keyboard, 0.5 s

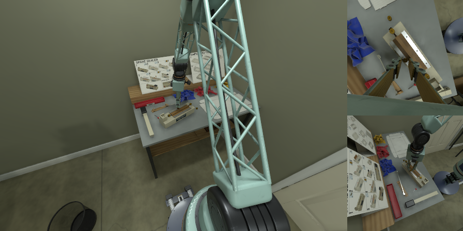R 39 669 803, 0 100 0, -15 1 -99, 27. Camera 792, 0 71 70, 100 0 0

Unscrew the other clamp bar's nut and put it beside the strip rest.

> f14 s1
